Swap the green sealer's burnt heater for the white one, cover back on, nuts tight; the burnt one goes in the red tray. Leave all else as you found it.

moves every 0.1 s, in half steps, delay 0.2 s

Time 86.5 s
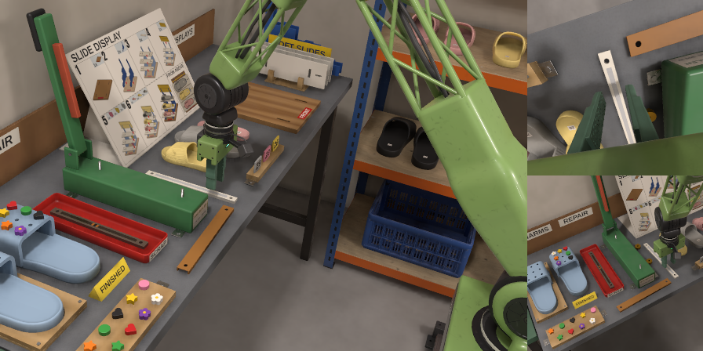C533 R488704550500600500463500407031e540543513

hold
R488518506500498500497
R477534510
R478544509
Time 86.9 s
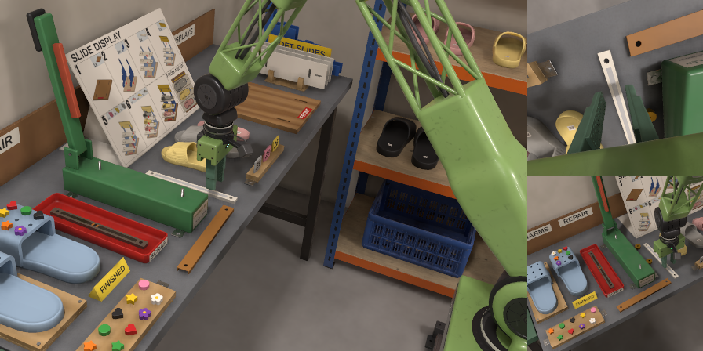C533 R488704550499600500463500407031e540543513

R490536503500498500500
R497522500
hold
hold
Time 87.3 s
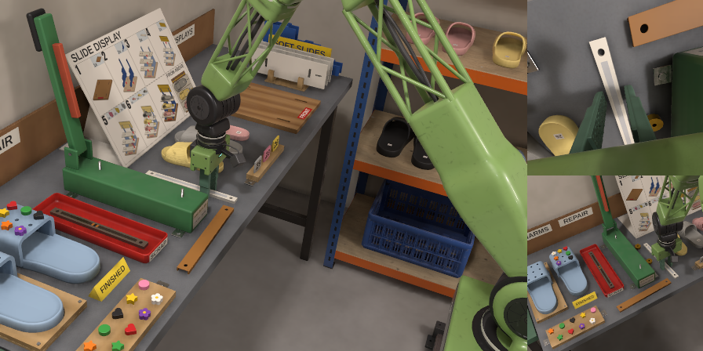C533 R485712551500600500464500407028e534550516

R500502500500500500486
hold
hold
hold
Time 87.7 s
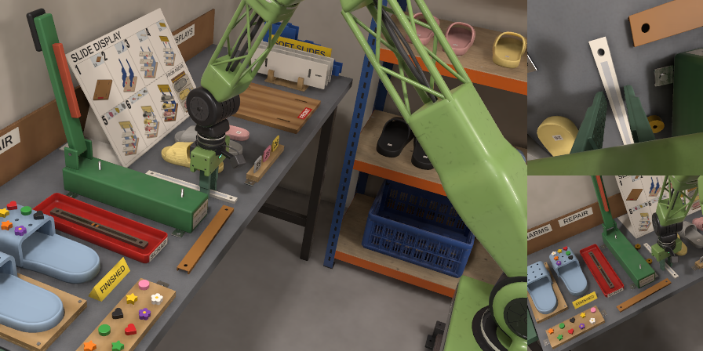C533 R485712551500600500464500407023e534550516

R499500502
R499500502500500500495
hold
hold
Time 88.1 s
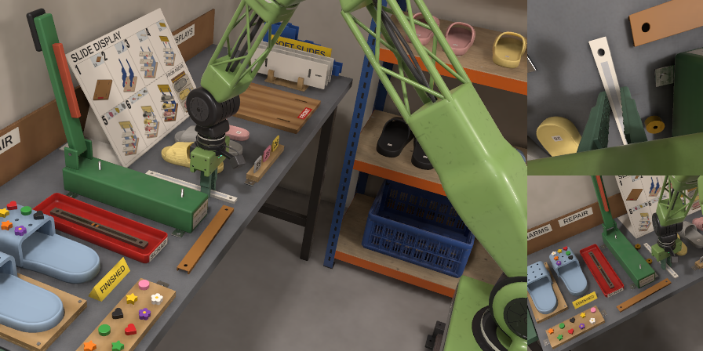C533 R484712552500600500464500407017e534550516

R500476500500500500490
R500448500
R501420498500502500500
R495410496
R476412482
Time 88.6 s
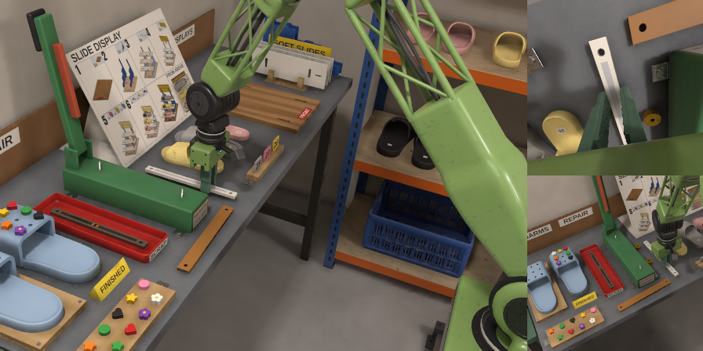C533 R484707552500600500464500407017e536547514

R454430468
R432462454
R423484446500502500500
R419500441
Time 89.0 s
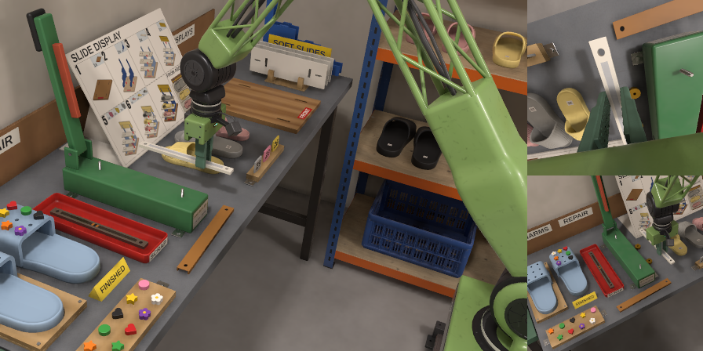C533 R478688547500600500463500407017e541538504

R426504446
R448512463
R472522481
R488516493
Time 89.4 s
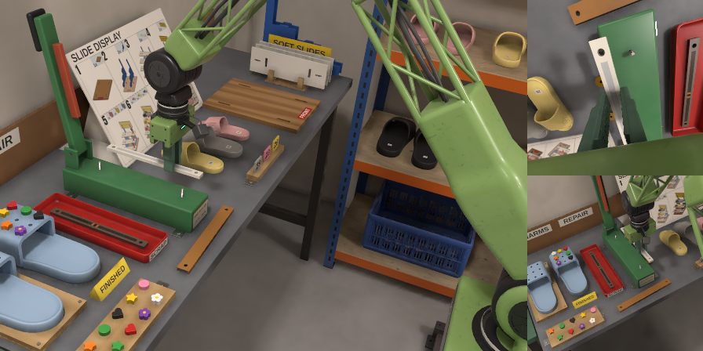C533 R463688536501600500463500407017e533541498

R497506498
hold
hold
hold
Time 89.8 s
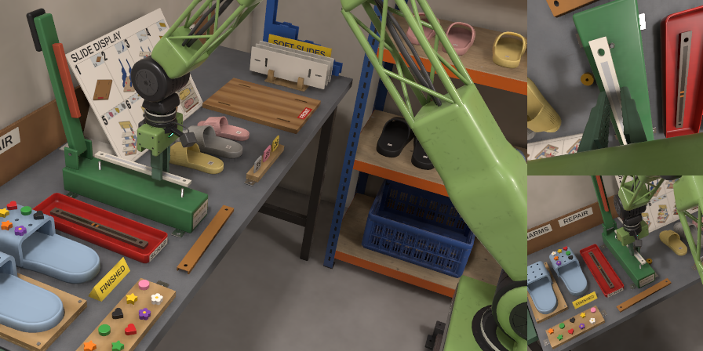C533 R459691534500600500463500407017e530544497

R498500496
R496500492
R496502489
R496502489
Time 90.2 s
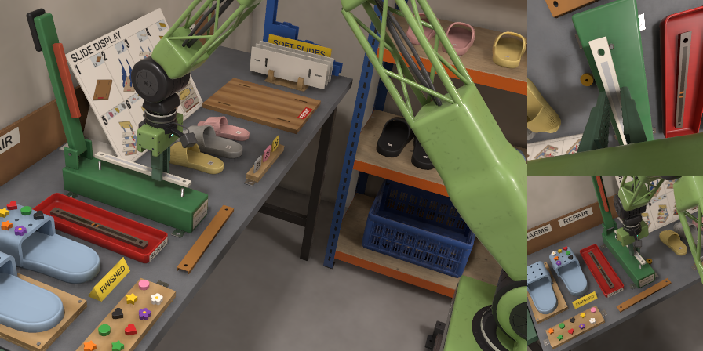C533 R459691533500600500463500407017e530544497

R497502490
R498502493
R500504497
R498508499
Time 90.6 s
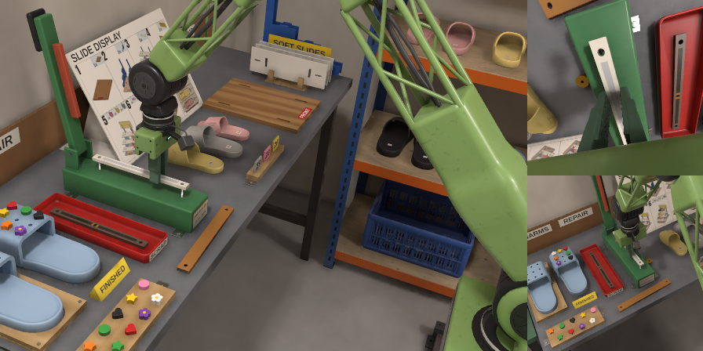C533 R458691531500600500463500407017e529544496

R500510500
R500514500
R500500500
hold
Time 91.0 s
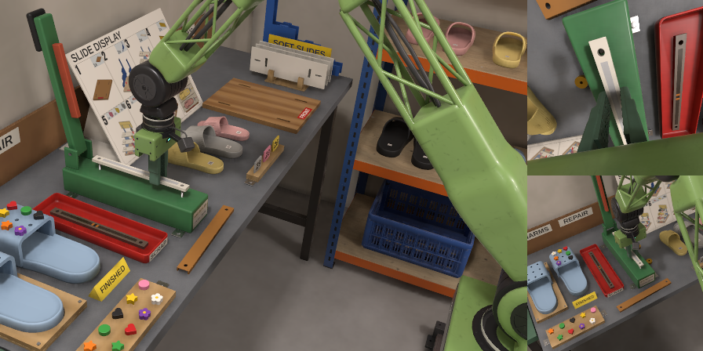C533 R458693531500600500463500407017e528545496

hold
R497502500
hold
hold
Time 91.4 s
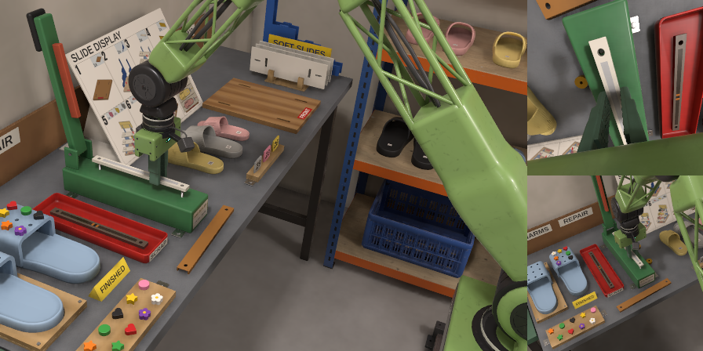C533 R458692531500600500463500407017e529544496

hold
R500500500
R500502500
R501506498
R500510500
R500512500
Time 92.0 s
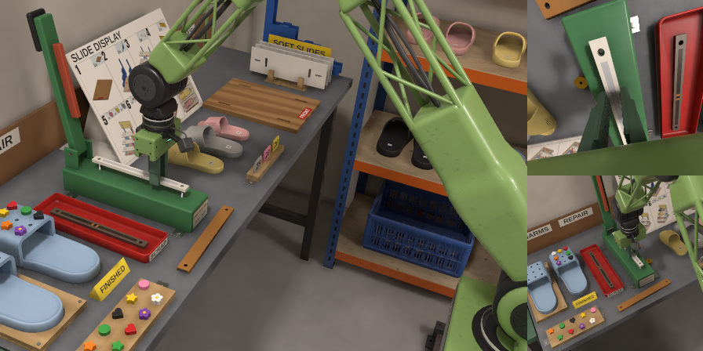C533 R458692531500600500463500407017e529544496

R502512501
R500512500
R500512500
R500512500
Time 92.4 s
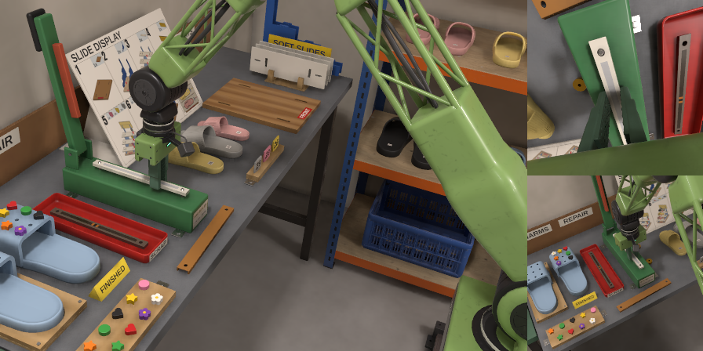C533 R458695531500600500463500407017e527546497

R500508500
R500506500
hold
hold
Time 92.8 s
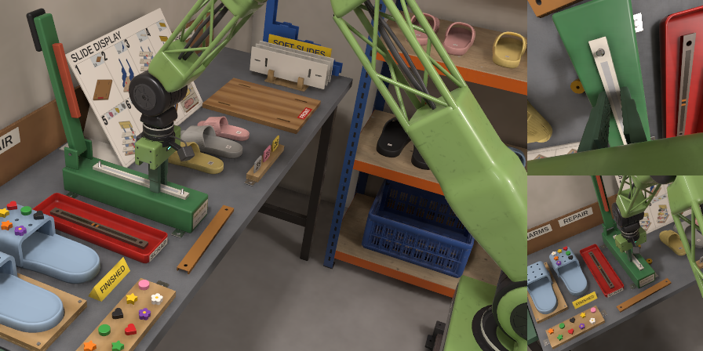C533 R458697531500600500463500407017e526547497

R500502500500500500510
hold
hold
hold
R500500500
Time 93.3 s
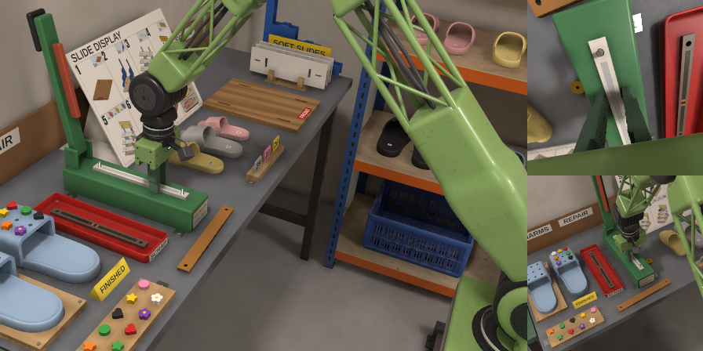C533 R458697531500600500463500407027e526546497

R501478498500508500500
R504454495500516500513
R521448473500534500500
R534466448500554500500
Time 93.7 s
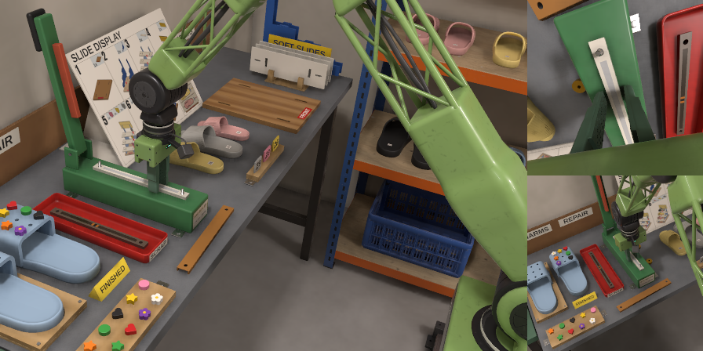C533 R459694531500600500459500409028e527546497

R548482426500566500500
R556494417500572500500
R559500412500574500500
R558500414500574500500
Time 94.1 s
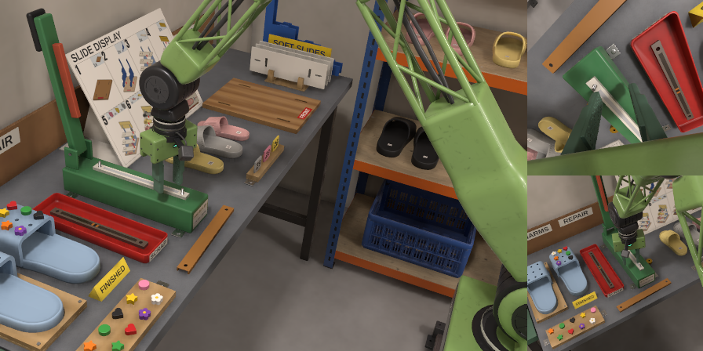C533 R467687518500600500426500432040e534537489

R556506420498574499500
R549516429498574499500
R534542448498572499500
R520564470500570500500
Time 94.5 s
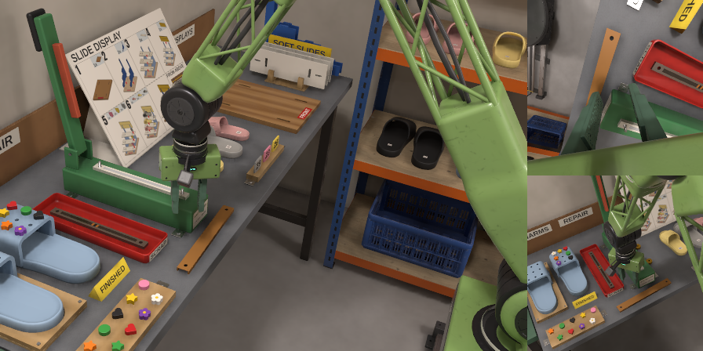C533 R479688500500600500402500481040e540530479

R508568486500558500500
R502554494500540500500
R500530500500522500500
hold
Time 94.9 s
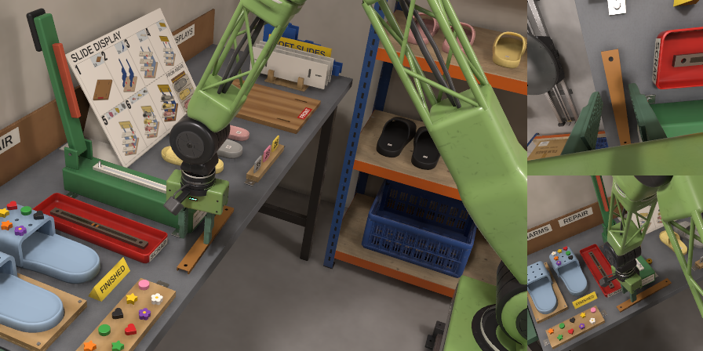C533 R483701494500600501404500527040e534534477

R502498501
hold
R500502503500500500497
R503516512
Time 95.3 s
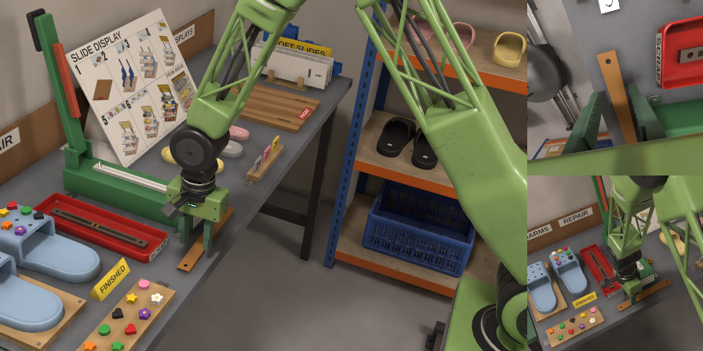C533 R483703495500600501406500533040e531536478

R506532525
R507540523
R504538511
R500524503
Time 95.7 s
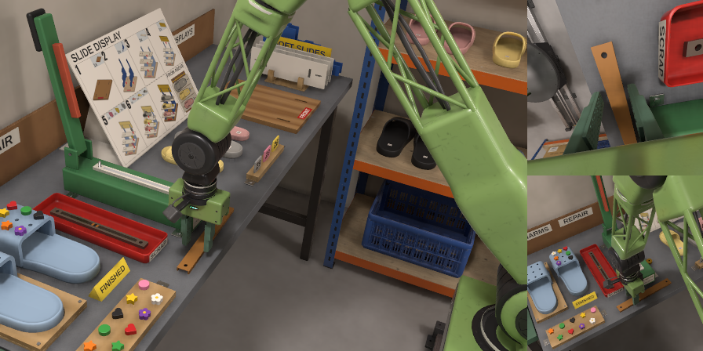C533 R484708498500600500406500533037e529538481

hold
hold
R499504502500500500486
hold
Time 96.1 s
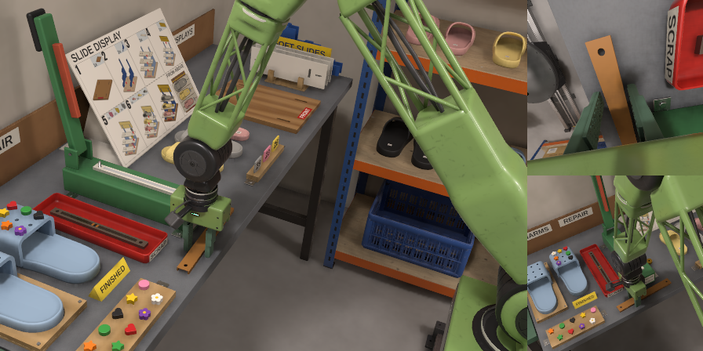C533 R484711499500600500406500533037e526541483

hold
R500502500500500500500
hold
R500500500500500500495
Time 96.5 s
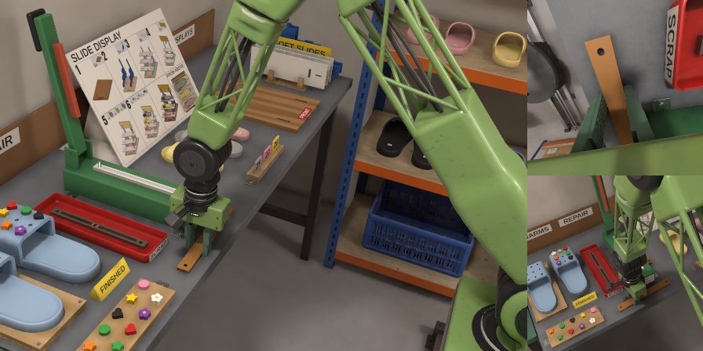C533 R484712499500600500406500533027e526542483

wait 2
R500474500500500500490
R500444500
R500414503
R495404506500496500500
R487416518500480500500
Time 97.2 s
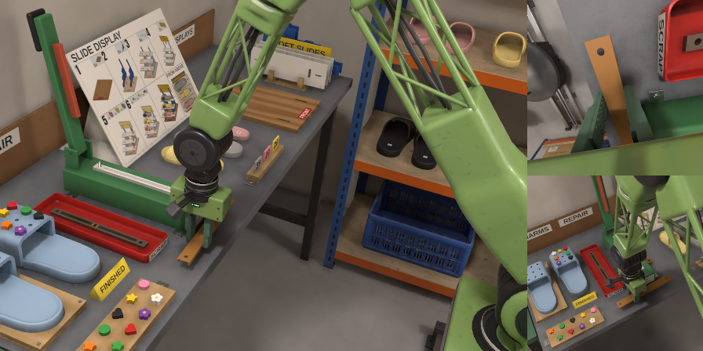C533 R484704499500600500406500533026e530538482

R475442529500460500500
R467474540498444499500
R463488545500434500500
R459498551500428500500
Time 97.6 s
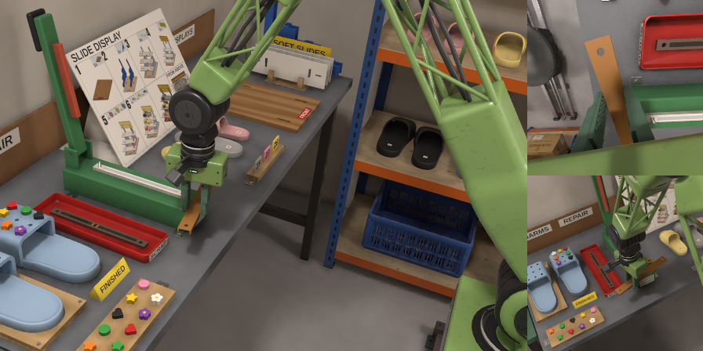C533 R480688504500600500401500513026e541530479

R459500551500428500500
R457500553502428501500
R459500551502428501500
R457502553500428500500
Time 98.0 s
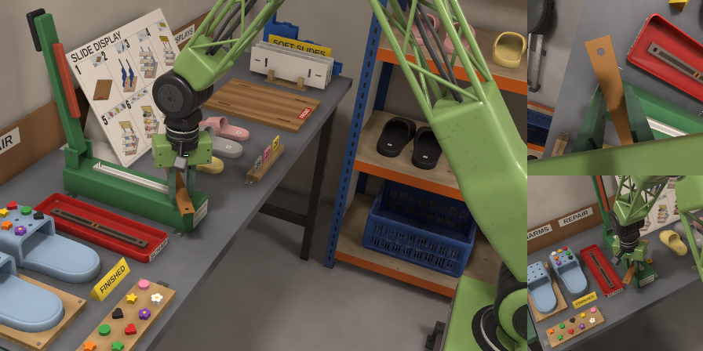C533 R470687516500600500411500455026e537534486

R459502551500428500500
R461502548502430501500
R466506545502436501500
R477518530500460500500
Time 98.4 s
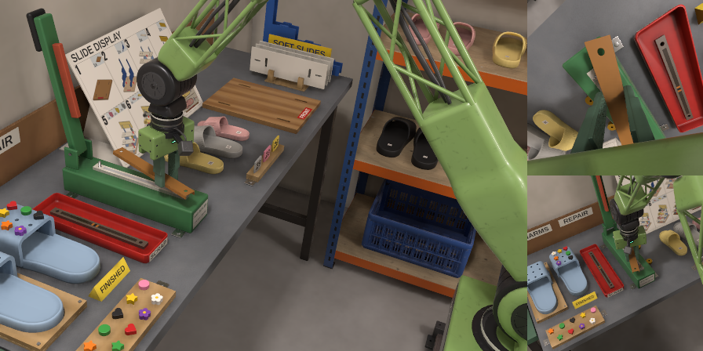C533 R463688525500600500441500420026e534538491

R488530516500484500500
R495524504
hold
hold
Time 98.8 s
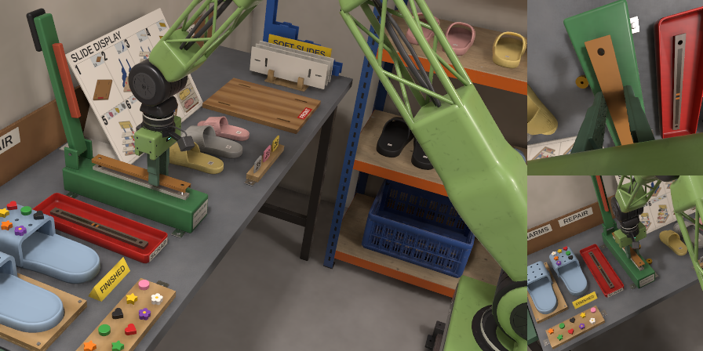C533 R458692531501600500462500407026e529544496

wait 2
R500502500
R500504500
R500508500500498500500
R500510500
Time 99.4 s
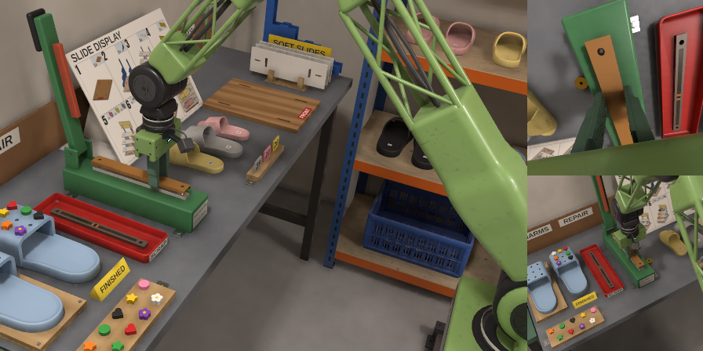C533 R458692531500600500462500407026e528544496

R500512500
R500510500
R500510500
R500512500
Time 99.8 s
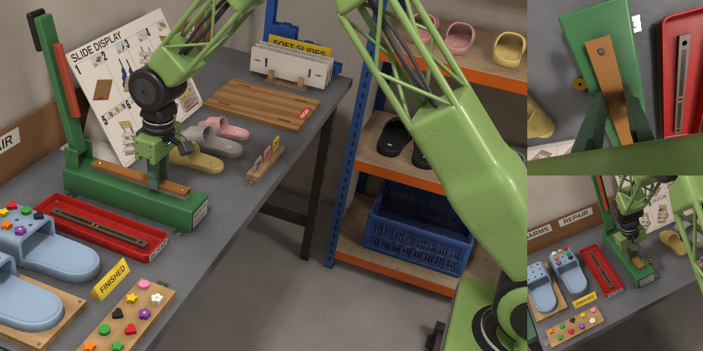C533 R458695531500600500463500407026e527545496

R500510500
hold
hold
R500500500
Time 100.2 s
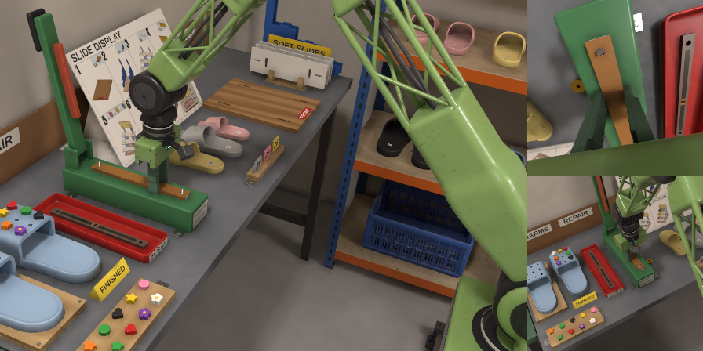C533 R458697531500600500463500407026e527546497

hold
hold
hold
R500500500500500500510
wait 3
R500494500500498500500
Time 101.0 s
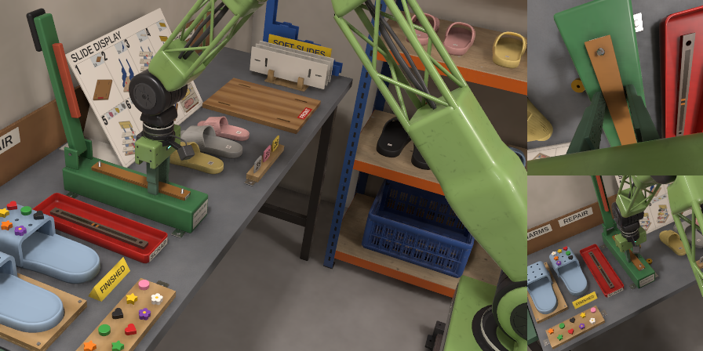C533 R458696531500600500463500407036e527546497

R500474500500494500500
R497458508500484503506
R484458528500468503500
R473472549500452503500
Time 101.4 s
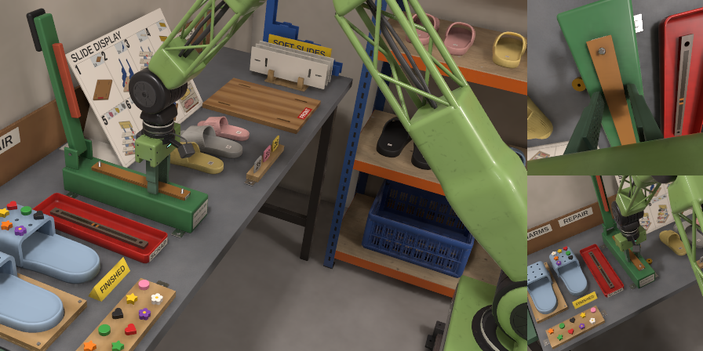C533 R458693531500600500466500406036e529544496

R464486563500442503500
R461494571499438504500
R456504575499436504500
R460508570499434504500
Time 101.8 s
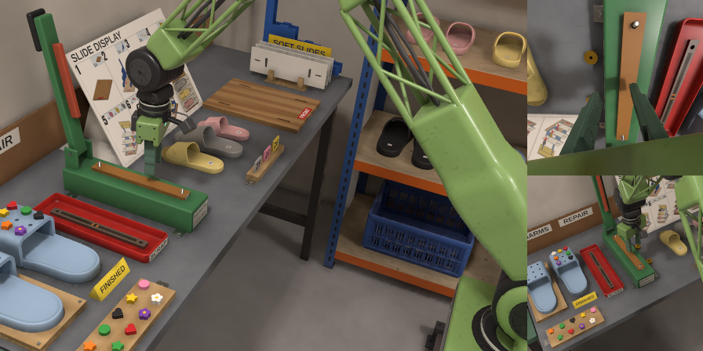C533 R454687540498600500496500400042e529545500

R468520559499434504500
R475536543499436504500
R486556525498438506500
R494564508498444506500
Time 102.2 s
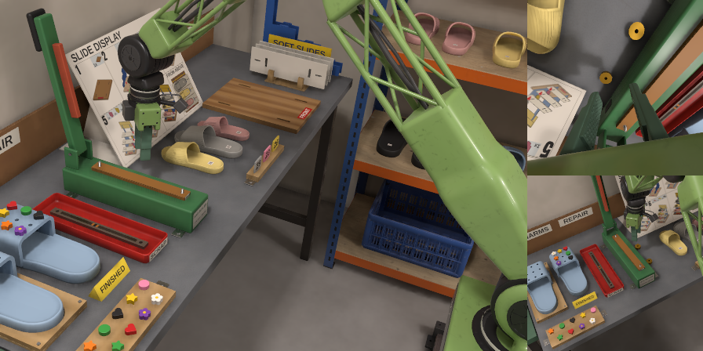C533 R445689554496600497544499410042e525554510

R499554502499456504500
R500536500499472502500
R500516500500486500500
hold
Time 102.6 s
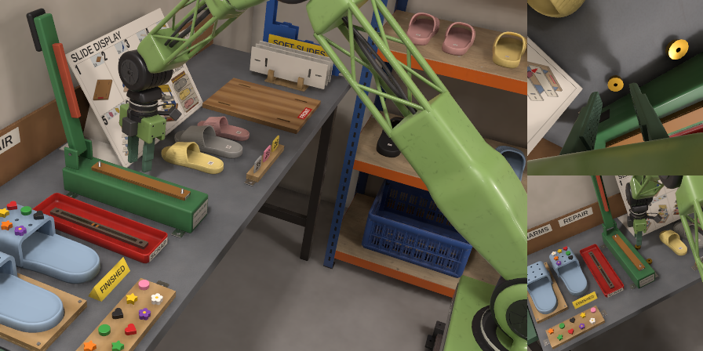C533 R443701558494600493576500435042e520562515

hold
hold
R500518500500500500495
R503536500
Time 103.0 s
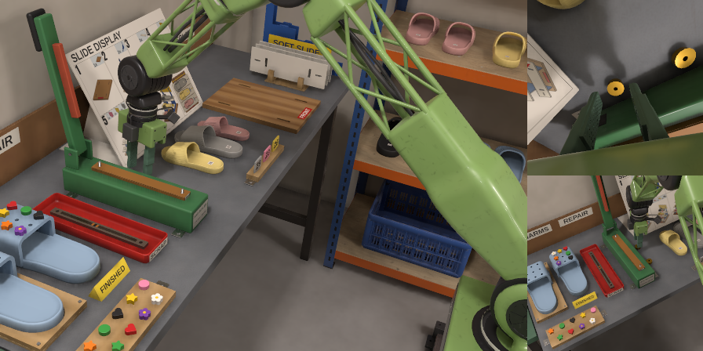C533 R443703558495600493580500439042e519563516

R500542500
R500530500
R500516500
hold
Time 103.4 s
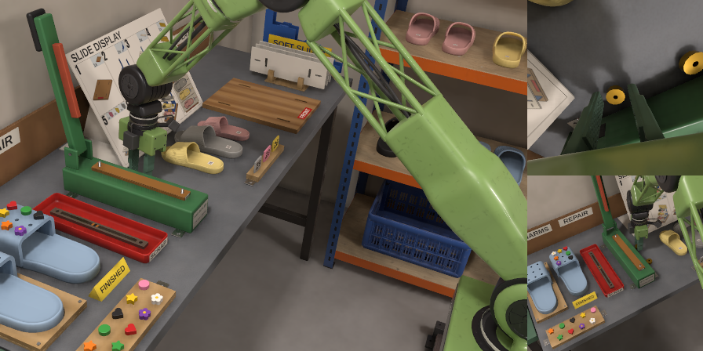C533 R443709558495600493580500439037e517566517

R500502500500502500490
R500502500500502500485
R500502500500500500500
hold
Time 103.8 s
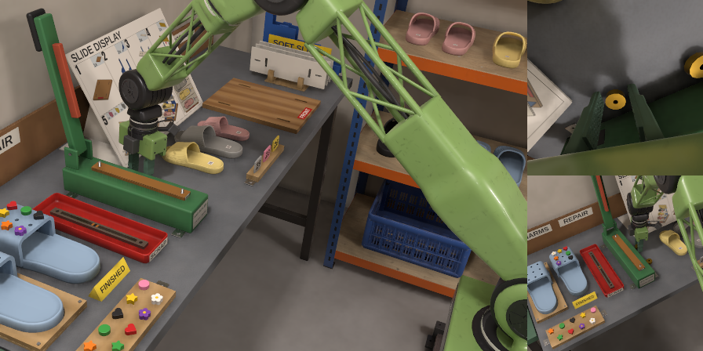C533 R443711558495600493579500439032e517567518

hold
hold
R500472500500506500490
R499444502500512500490
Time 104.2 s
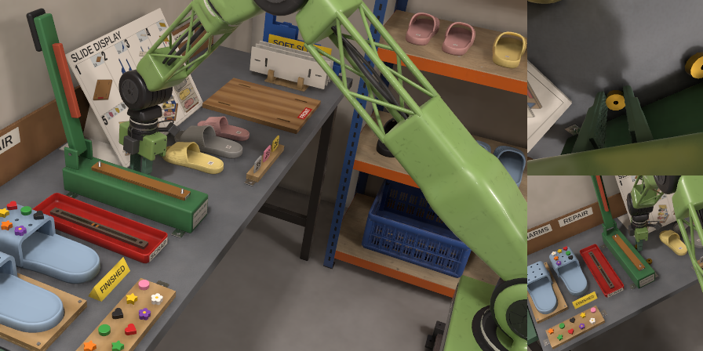C533 R443712558495600493579500439025e517568518

R498414499500518500490
R492408494500524500500
R469416479500530500500
R443438462500534500500
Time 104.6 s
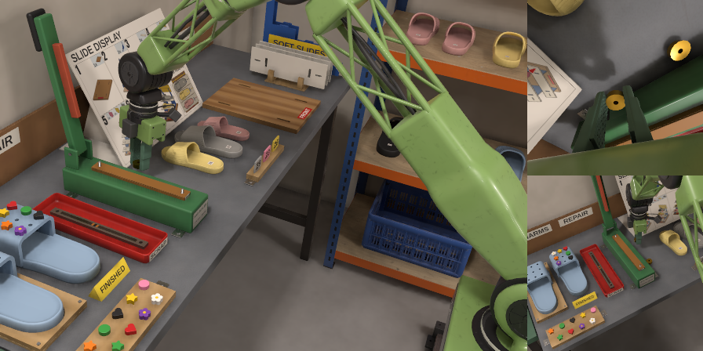C533 R443699558494600494573500431024e520562515

R425470450500532500500
R423490449500528500500
R442512461500522500500
R465522476499516502500
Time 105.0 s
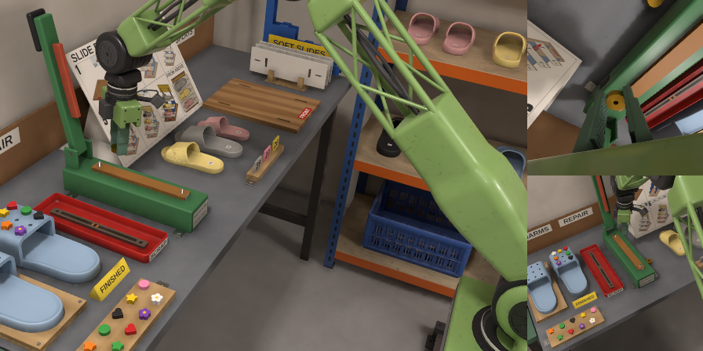C533 R429687548493600496552500415024e517559506

R486514492499508502500
hold
hold
hold
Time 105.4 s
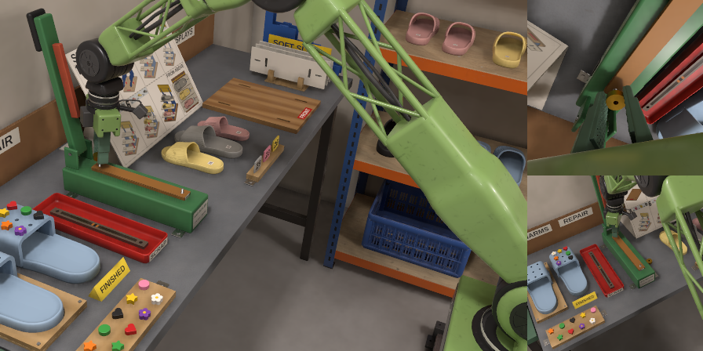C533 R424690545492600496546500411024e514562504

hold
R500502500
hold
R498506499
R500510497
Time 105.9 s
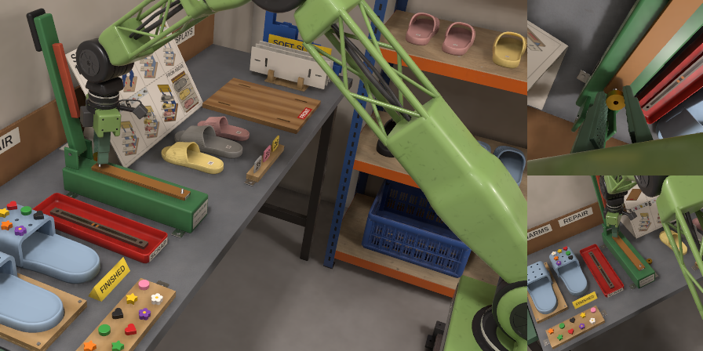C533 R424690545492600496546500411024e514562505

R500512500
R500514500
R500512500
R500506500
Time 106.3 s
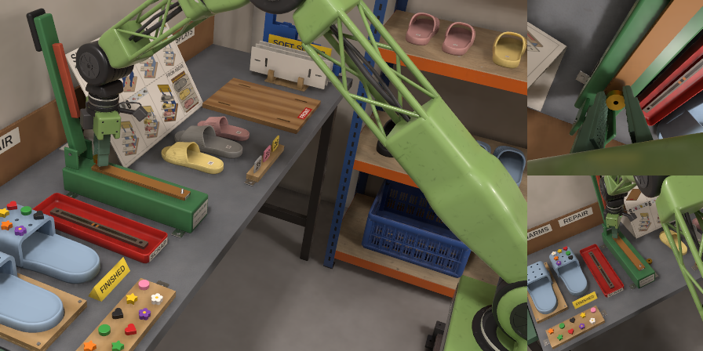C533 R424692545492600496546500411024e513563505

hold
hold
R500502500500532500500
R501500498500562500500
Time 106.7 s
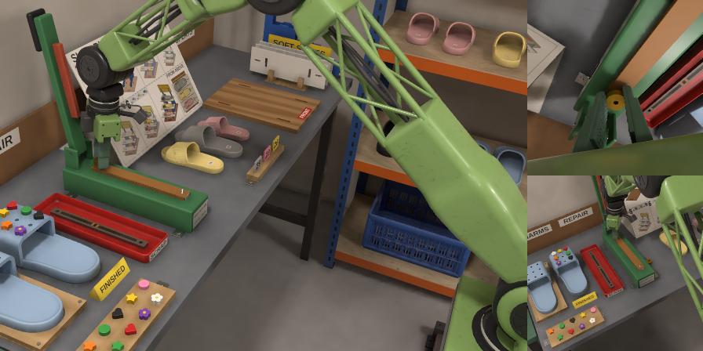C533 R424693545492600496546500411024e513563505

R501500498500574500500
R501500498500574500500
R500500497500574500500
R500500497500574500500
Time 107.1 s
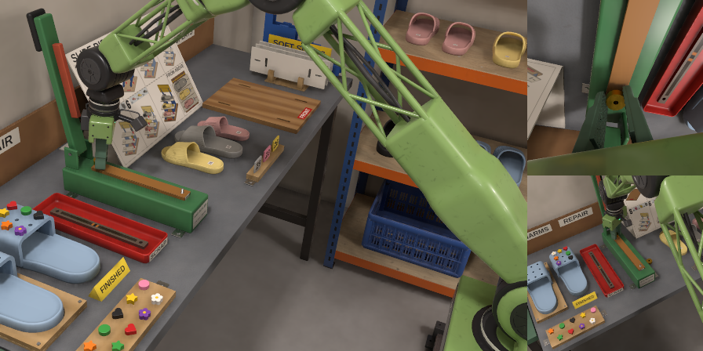C533 R424693545491600500505500400024e513562504

R500500497500574500500
R501500498500576500500
R501500498500576500500
R501500498500574500500
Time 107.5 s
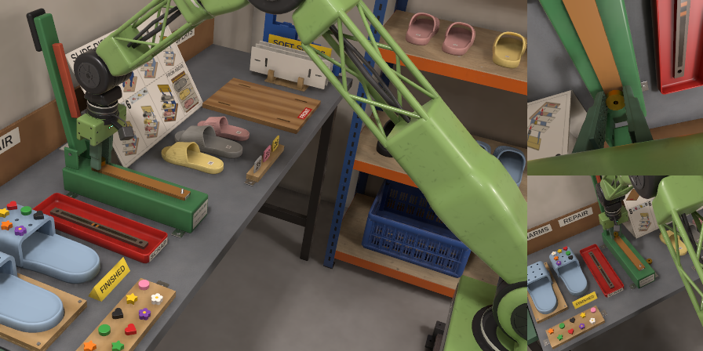C533 R424693545492600504452500412024e513562502

R500500497500574500500
R500500497500574500500
R501500498500556500500
R501500498500526500510
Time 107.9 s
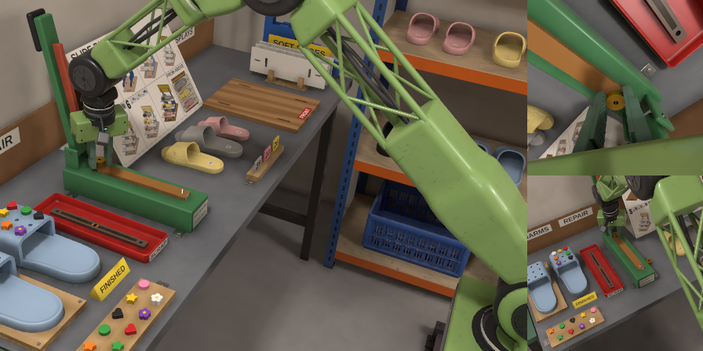C533 R424693544496600508413500451024e512562500

R501500498500488500500
R501500498500452500500
R502498501500430500500
R502498501500424500500
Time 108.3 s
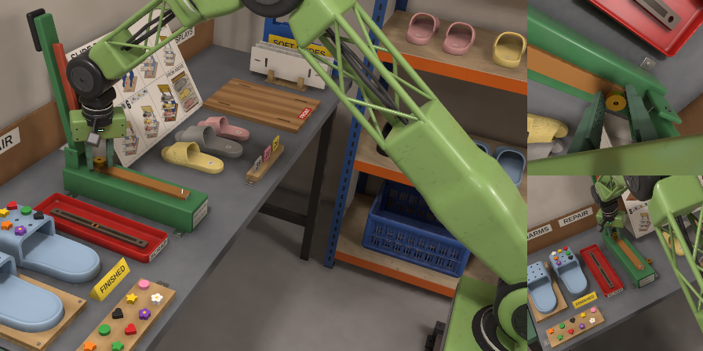C533 R424694544496600508409500459034e511563500

R502500501500426500500
R500500503500426500500
R500500503500426500500
R500500503500426500500
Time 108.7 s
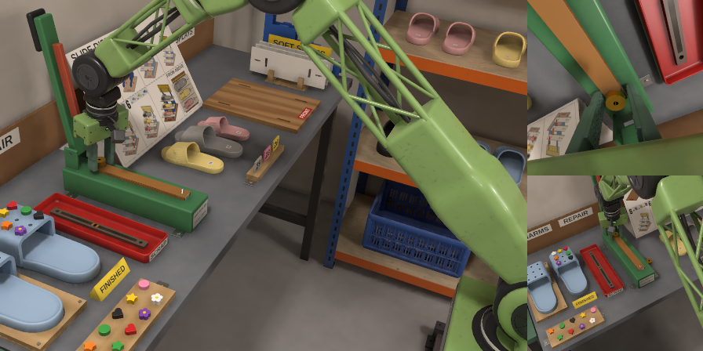C533 R424693544493600505444500417034e513562501

R500500500500426500500
R500500500500426500500
R500500500500424500500
R499500502500424500500
